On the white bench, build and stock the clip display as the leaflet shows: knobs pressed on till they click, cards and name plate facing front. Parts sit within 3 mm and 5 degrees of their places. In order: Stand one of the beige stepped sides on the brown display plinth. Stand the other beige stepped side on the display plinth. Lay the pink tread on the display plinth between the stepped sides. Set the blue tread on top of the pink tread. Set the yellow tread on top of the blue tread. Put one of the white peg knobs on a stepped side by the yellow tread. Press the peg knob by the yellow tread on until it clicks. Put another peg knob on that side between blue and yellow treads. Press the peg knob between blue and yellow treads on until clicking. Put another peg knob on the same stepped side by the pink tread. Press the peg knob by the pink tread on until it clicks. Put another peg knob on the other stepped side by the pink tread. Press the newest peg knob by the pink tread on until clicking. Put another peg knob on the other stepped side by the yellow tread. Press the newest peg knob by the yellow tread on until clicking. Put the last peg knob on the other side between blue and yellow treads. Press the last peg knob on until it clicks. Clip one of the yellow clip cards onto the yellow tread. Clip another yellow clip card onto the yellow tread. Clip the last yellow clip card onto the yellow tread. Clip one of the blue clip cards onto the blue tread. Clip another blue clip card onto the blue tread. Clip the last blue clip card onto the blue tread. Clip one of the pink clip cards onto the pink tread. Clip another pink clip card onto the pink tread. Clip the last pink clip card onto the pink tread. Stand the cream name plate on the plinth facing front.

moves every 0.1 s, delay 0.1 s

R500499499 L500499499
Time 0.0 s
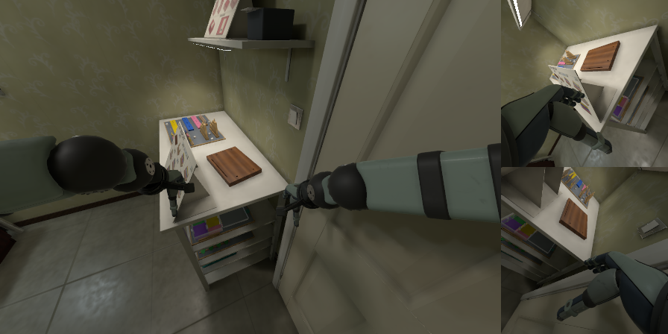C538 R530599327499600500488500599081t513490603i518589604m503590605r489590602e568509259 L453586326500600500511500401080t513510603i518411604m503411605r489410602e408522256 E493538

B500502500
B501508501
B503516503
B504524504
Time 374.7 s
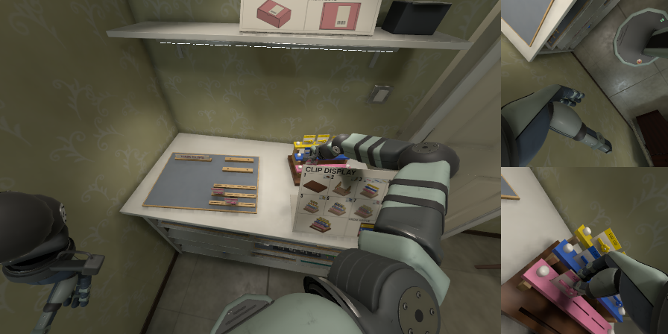C547 R576645397506599510504490599000t512533604i520543606m505544605r492536546e595564310 L421594250490555417527421445080t513510603i518411604m503410605r489410602e416510223 E474547

R500501498501500502500
R502501498501500503500
R503502497501500504500
R503502498501500503500
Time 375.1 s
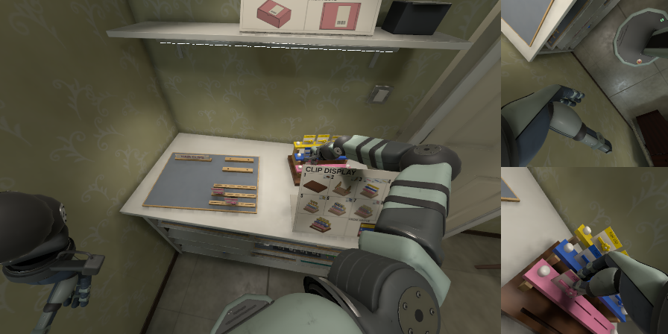C547 R576646397501599511505489599000t513533605i520543606m506544605r492536546e596565309 L421594250490555417527421445080t513510603i518411604m503410605r489410602e416510223 E474547

R502501498501500503500
hold
R500500498
hold
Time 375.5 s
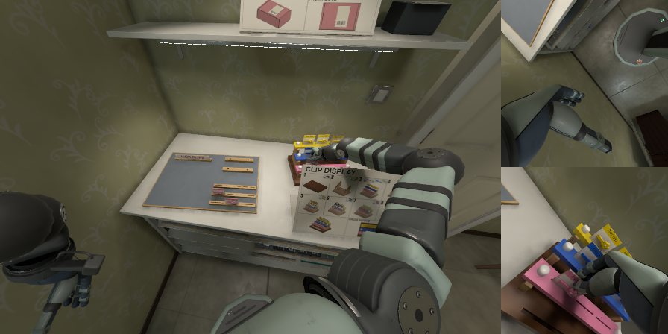C547 R577646397498599512505488599000t513533605i520543606m506544605r492536546e597566309 L421594250490555417527421445080t513510603i518411604m503410605r489410602e416510223 E474547

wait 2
Rt501505499i499497499m500498499
Rt500499500i500499500m500499500
Ri500501500m500501500
hold
Rt500499500i500503501m500502500
Ri501506501m500502500
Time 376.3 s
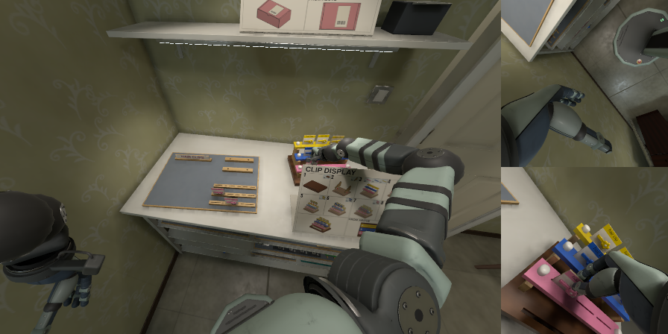C547 R577646397498599512505488599001t512530605i520543606m506546605r492536546e597566309 L421594250490555417527421445080t513510603i518411604m503410605r489410602e416510223 E474547

Rt500496500i501508500m500505500
Rt500494500i500511500m500507500r500499504
Rt500496499i500509499m500505500
Ri500504499m499503500r500499504
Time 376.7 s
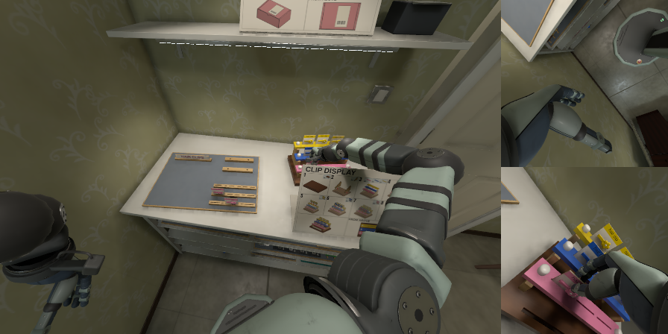C547 R577646397499599512505488599014t512526605i520553606m506552605r492536549e597566309 L421594250490555417527421445080t513510603i518411604m503410605r489410602e416510223 E474547

Rr500499505
hold
Rr500499504
hold
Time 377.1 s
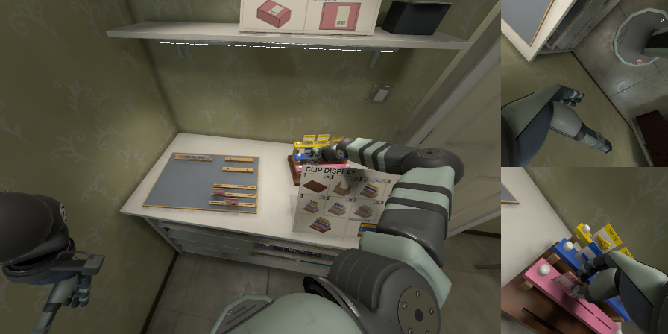C547 R577646397499599512505488599014t513526604i520553605m505553605r492534555e597566308 L421594250490555417527421445080t513510603i518411604m503410605r489410602e416510223 E474547

hold
hold
R499498498502500500500
R499498499507500500500
R500498499510500500500
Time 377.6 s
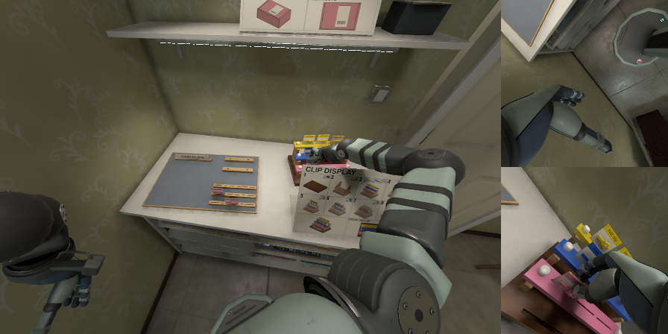C547 R577646397499599516505484599014t513526604i520553605m505553605r492534555e599567307 L421594250490555417527421445080t513510603i518411604m503410605r489410602e416510223 E474547

R500498498510500500500
R500498499508500500500
hold
hold
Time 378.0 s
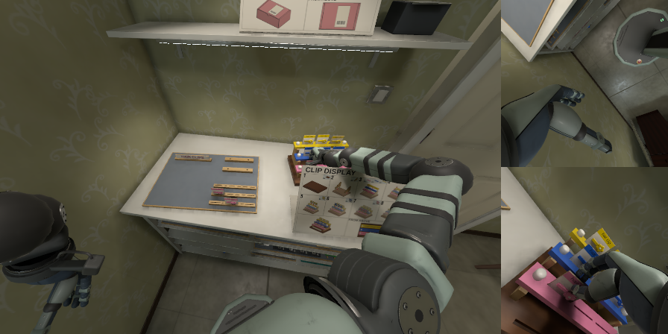C547 R577646398499596527505473596014t513526604i520553605m505553605r492534555e601569305 L421594250490555417527421445080t513510603i518411604m503410605r489410602e416510223 E474547

R499499499
hold
hold
hold
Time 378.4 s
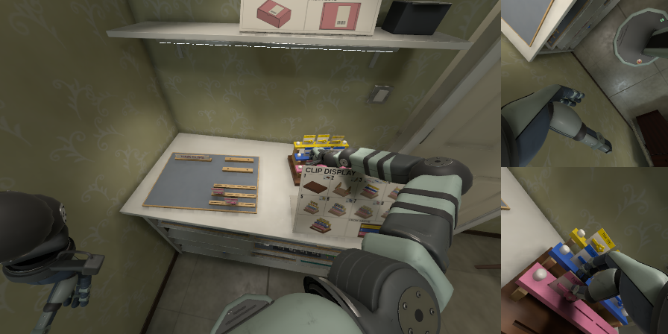C547 R577646398499596527505473596014t513526604i520553605m505553605r492534555e601569305 L421594250490555417527421445080t513510603i518411604m503410605r489410602e416510223 E474547

hold
R500499499
hold
R499498500
hold
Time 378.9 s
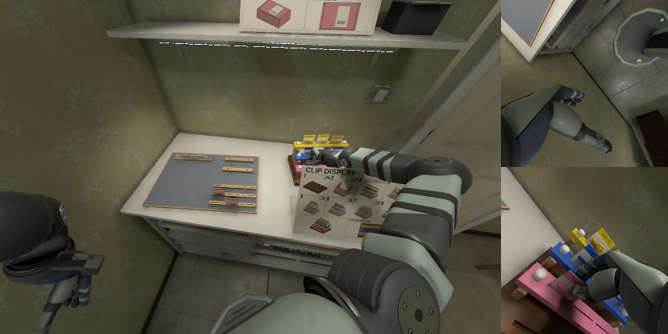C547 R577646398498596527505473596014t513526604i520553605m505553605r492534555e601569305 L421594250490555417527421445080t513510603i518411604m503410605r489410602e416510223 E474547

R500499499
hold
hold
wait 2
R500502495500501500500
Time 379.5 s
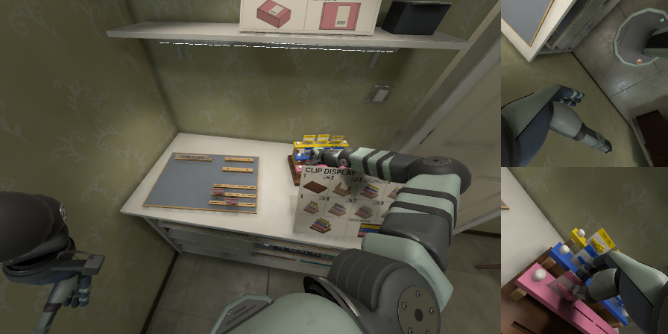C547 R577646398499596527505473596014t513526604i520553605m505553605r492534555e601569305 L421594250490555417527421445080t513510603i518411604m503410605r489410602e416510223 E474547

R501503492499501500500
R501492493
R499479496
R490471496
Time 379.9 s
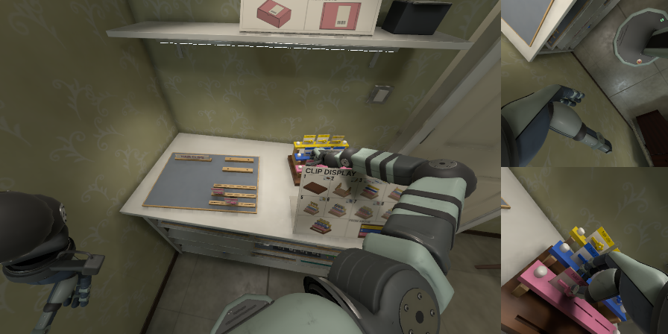C548 R577643396499597526506474596014t513526604i520553605m505553605r492534555e603569302 L421594250490555417527421445080t513510603i518411604m503410605r489410602e416510223 E474547

R479468494500501500500
R465472493501501500500e495492505
R453477491502501500500e486485515
R449481490502502500500e479479519
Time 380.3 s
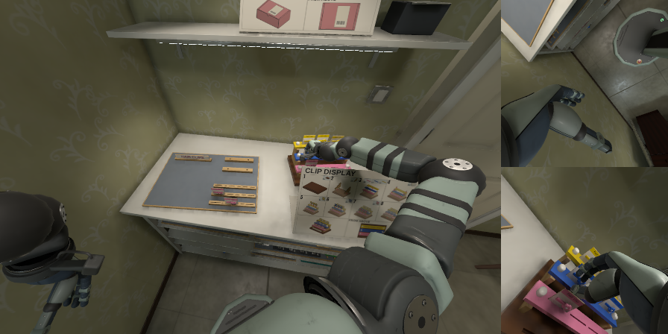C547 R563631394499596527508473596014t513526604i520553605m505553605r492534555e601565304 L421594250490555417527421445080t513510603i518411604m503410605r489410602e416510223 E474547

R449480490502502501500e474477521
R448480489502501501500
R449480489502501501500
R448481488502501501500
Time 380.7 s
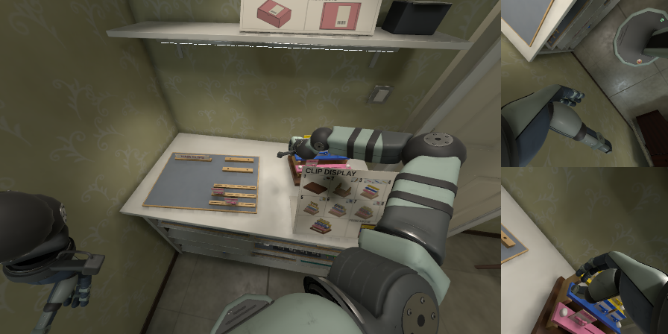C547 R540623389498595530510470595014t513526604i520553605m505553605r492534555e588555313 L421594250490555417527421445080t513510603i518411604m503410605r489410602e416510223 E474547

R447484488
R446487488501501500500
R446491487500501500500
R447496485498501501500e446493513
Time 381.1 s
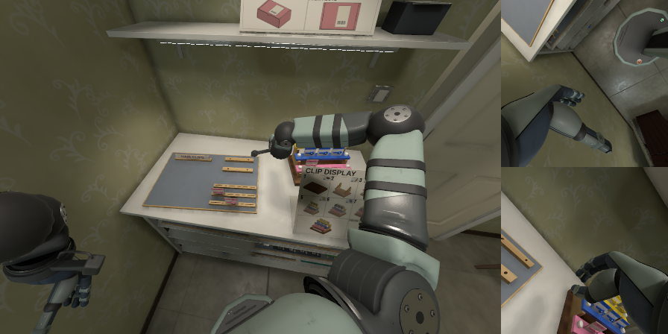C547 R517618384499595531511469595014t513526604i520553605m505553605r492534555e566546321 L421594250490555417527421445080t513510603i518411604m503410605r489410602e416510223 E474547

R448501484e448498510
R448506482497500500500e446501507
R449510481496499500500e445500501
R450514481495499500500e445501497
